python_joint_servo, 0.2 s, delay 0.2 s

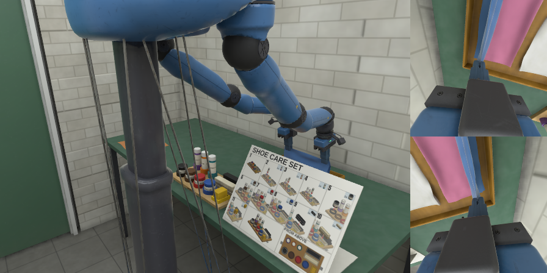R joints -10 44 39 -3 -72 -78, 703 -113 106, 20 -1 -98, 98 -2 20, 2. L joints -12 47 34 -2 -70 -78, 708 91 108, 19 0 -98, -98 1 -19, 2. Torso joints 772. Base. Camera -479 -771 680, 57 75 -33, 79 -62 -3
right.servo_j([-0.179, 0.765, 0.687, -0.045, -1.260, -1.365])
right.gripper.move(0.002)
left.servo_j([-0.209, 0.820, 0.588, -0.039, -1.217, -1.365])
left.gripper.move(0.002)
torso.move(0.772)
base.move(0.000, 0.000, 0.000)

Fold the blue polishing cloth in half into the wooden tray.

right.servo_j([-0.180, 0.742, 0.667, -0.035, -1.261, -1.364])
right.gripper.move(0.000)
left.servo_j([-0.214, 0.802, 0.555, -0.035, -1.208, -1.361])
left.gripper.move(0.000)
